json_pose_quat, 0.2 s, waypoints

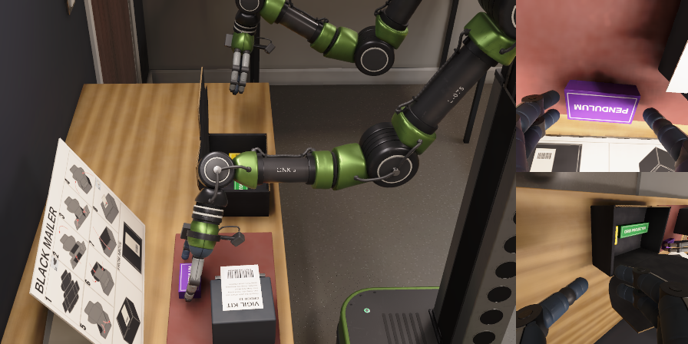R 572 -211 1059, 15 61 -78, -9 79 61, 30, tips 0 -24 146, 12 23 147, -12 23 147. L 671 333 941, 26 0 -97, -2 100 0, 94, tips 0 55 145, 12 -55 147, -12 -56 147. Base. Camera 573 1297 1974, -3 -78 -62, -100 3 1
{"right": {"position": [0.572, -0.211, 1.059], "rotation": [0.085, -0.020, 0.942, 0.323], "gripper": 0.030, "thumb": [0.000, -0.024, 0.146], "index": [0.012, 0.023, 0.147], "middle": [-0.012, 0.023, 0.147]}, "left": {"position": [0.671, 0.333, 0.941], "rotation": [0.130, -0.008, 0.991, 0.000], "gripper": 0.094, "thumb": [0.000, 0.055, 0.145], "index": [0.012, -0.055, 0.147], "middle": [-0.012, -0.056, 0.147]}, "base": [0.000, 0.000, 0.000]}

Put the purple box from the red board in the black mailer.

{"right": {"rotation": [0.086, -0.020, 0.942, 0.323], "thumb": [0.000, -0.025, 0.146]}, "left": {"position": [0.671, 0.333, 0.934], "rotation": [0.131, -0.007, 0.991, 0.000], "gripper": 0.060, "thumb": [0.000, 0.036, 0.145], "index": [0.012, -0.040, 0.147], "middle": [-0.012, -0.040, 0.147]}, "base": [0.000, -0.001, 0.000]}
